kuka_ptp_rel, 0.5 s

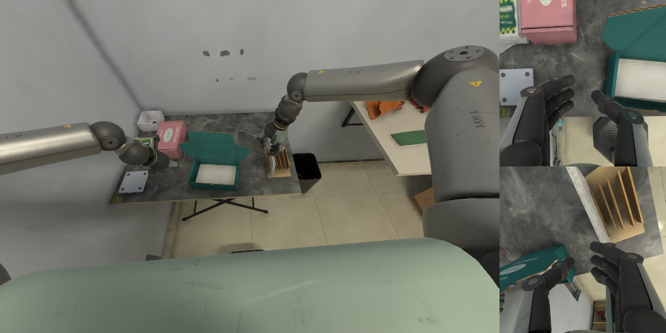R joints 99 30 -117 91 -54 8 -93, 591 -120 177, 9 21 -97, -41 -89 -23, 24, tips 0 -22 145, 23 20 147, 0 20 147, -23 20 146. L joints 94 60 -117 114 -52 -27 -141, 545 315 152, 41 2 -91, -12 -99 -8, 26, tips 0 23 145, 23 -20 146, 0 -21 146, -23 -21 147. Torso joints 778. Camera 126 -5 751, 54 -4 -84, -8 -100 0

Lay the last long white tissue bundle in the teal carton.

R: PTP_REL {A1 0.94, A2 -4.22, A3 -7.32, A4 -17.89, A5 1.66, A6 16.67, A7 -30.39}
R: GRIP(24.1)
L: PTP_REL {A1 0.03, A2 0.06, A3 0.00, A4 0.14, A5 -0.04, A6 -0.08, A7 0.05}
L: GRIP(26.1)
